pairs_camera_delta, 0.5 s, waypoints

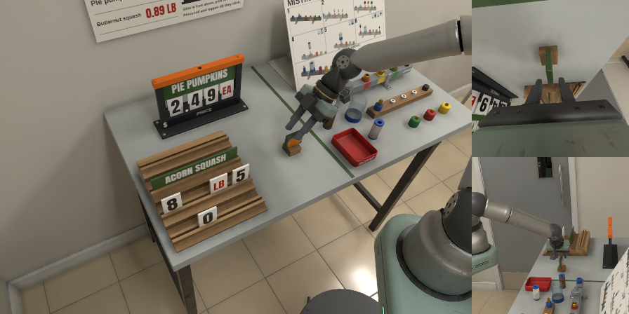R 164 -73 1003, -53 73 44, 49 68 -54, 33. Camera 807, 4 -63 -77

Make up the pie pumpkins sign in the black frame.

position x=-1 y=+18 z=+22 rotation rx=+0.0 ry=-0.1 rz=-0.1
